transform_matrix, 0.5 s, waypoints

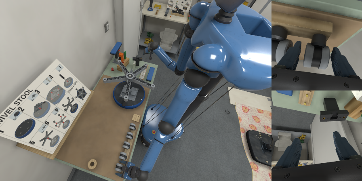R 366 -430 263, 23 -52 -82, 91 41 0, 72. L 363 631 63, 67 -5 -74, 8 100 0, 68. Base. Camera 310 678 1129, 7 -57 -82, -97 -22 7
right matrix: -0.336 0.913 0.232 0.366 0.749 0.408 -0.522 -0.430 -0.571 -0.002 -0.821 0.263; gripper: 0.072
left matrix: -0.741 0.076 0.667 0.363 0.058 0.997 -0.048 0.631 -0.669 0.003 -0.744 0.063; gripper: 0.068
base: 0.000 0.000 0.000

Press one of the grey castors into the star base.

right matrix: -0.336 0.913 0.231 0.366 0.749 0.408 -0.522 -0.430 -0.571 -0.002 -0.821 0.263
left matrix: -0.742 0.076 0.666 0.363 0.058 0.997 -0.048 0.631 -0.668 0.003 -0.744 0.063; gripper: 0.025
